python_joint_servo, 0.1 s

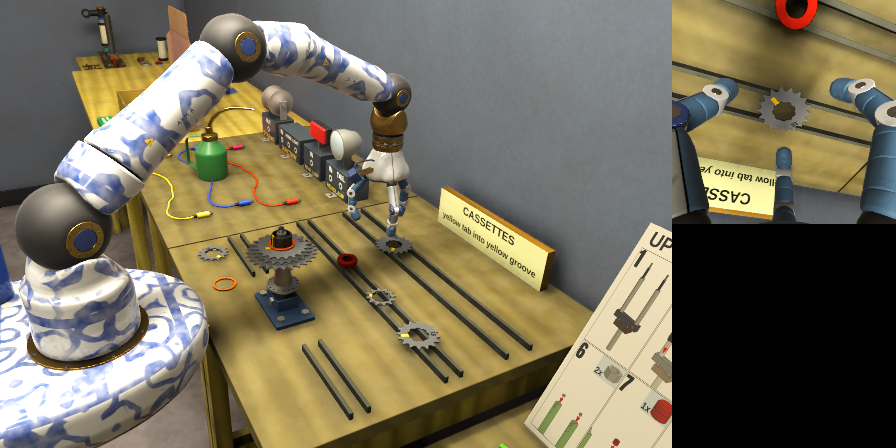R joints -21 50 -15 67 13 65 -71, 627 133 93, -1 -1 -100, 23 97 -1, 90, tips 0 -53 147, 46 27 147, -46 27 146. Torso joints 579. Base. Camera 75 -716 603, 41 78 -46, 89 -46 2
arm.servo_j([-0.374, 0.880, -0.264, 1.164, 0.219, 1.138, -1.233])
arm.gripper.move(0.090)
arm.move_thumb(0.000, -0.053, 0.147)
arm.move_index(0.046, 0.027, 0.147)
arm.move_middle(-0.046, 0.027, 0.146)
torso.move(0.579)
base.move(0.000, 0.000, 0.000)

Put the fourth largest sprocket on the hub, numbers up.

arm.servo_j([-0.338, 1.035, -0.234, 0.933, 0.213, 1.195, -1.273])
arm.gripper.move(0.091)
arm.move_thumb(0.000, -0.052, 0.147)
arm.move_middle(-0.047, 0.027, 0.146)
